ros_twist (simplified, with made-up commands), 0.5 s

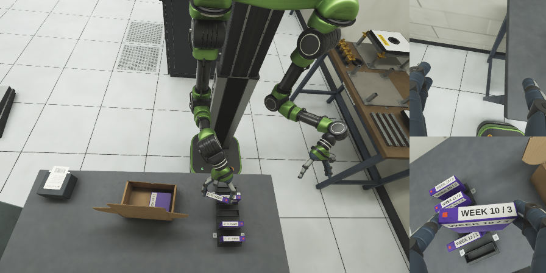R 591 -146 1079, 58 -7 -81, -36 -91 -18, 96, tips 0 -57 145, 12 56 147, -12 56 147. L 487 341 1065, 67 3 -74, 5 -100 1, 126, tips 0 75 145, 12 -74 147, -12 -74 147. Base. Camera 795 -292 1930, -50 10 -86, 2 99 10

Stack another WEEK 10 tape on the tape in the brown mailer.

right_twist: {linear: {x: -0.041, y: -0.121, z: -0.020}, angular: {x: 0.34, y: 0.31, z: -0.51}}
right_gripper: {position: 0.081}
right_thumb: {thumb_x: 0.000, thumb_y: 0.000, thumb_z: 0.000}
right_index: {index_x: 0.000, index_y: 0.000, index_z: 0.000}
right_middle: {middle_x: 0.000, middle_y: 0.000, middle_z: 0.000}
left_twist: {linear: {x: 0.000, y: 0.000, z: 0.000}, angular: {x: 0.00, y: 0.00, z: 0.00}}
left_gripper: {position: 0.126}
left_thumb: {thumb_x: 0.000, thumb_y: 0.000, thumb_z: 0.000}
left_index: {index_x: 0.000, index_y: 0.000, index_z: 0.000}
left_middle: {middle_x: 0.000, middle_y: 0.000, middle_z: 0.000}
cmd_vel: {linear: {x: 0.000, y: 0.000}, angular: {z: 0.000}}
